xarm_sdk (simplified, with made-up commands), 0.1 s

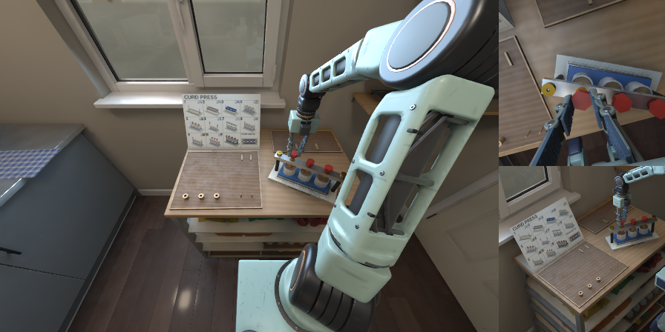R 516 -57 1059, 0 0 -100, -3 -100 0, 30. Base. Camera -2 135 1562, 65 0 -76, 1 -100 0
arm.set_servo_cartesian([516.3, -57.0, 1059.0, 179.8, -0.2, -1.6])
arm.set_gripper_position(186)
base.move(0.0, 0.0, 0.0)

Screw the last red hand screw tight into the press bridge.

arm.set_servo_cartesian([515.3, -55.8, 1057.1, 180.0, -0.2, -28.7])
arm.set_gripper_position(133)
base.move(-0.1, 0.1, 0.0)
